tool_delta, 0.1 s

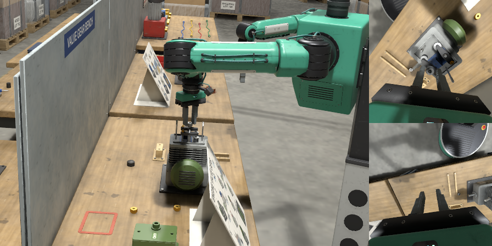R 290 609 2323, 0 100 -1, -5 -1 -100, 28. L 60 698 1974, 1 100 0, -82 1 -57, 29. Base. Camera 933, 2 34 94, 100 -6 0

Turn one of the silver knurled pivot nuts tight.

L500500501500499443500
